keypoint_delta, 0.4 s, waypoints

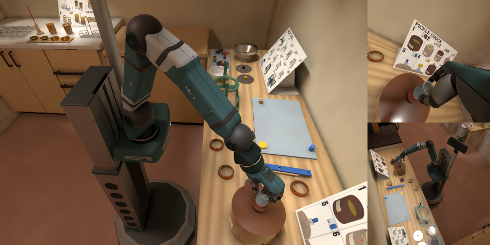R 224 636 319, 0 100 0, 79 1 -61, 18, tips 15 24 124, 15 69 125, 6 45 63. Base. Camera 872, -3 70 71, 100 4 0

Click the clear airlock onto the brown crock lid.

R500515500512500491488500509t501513497i502487497m500500501 B500500500
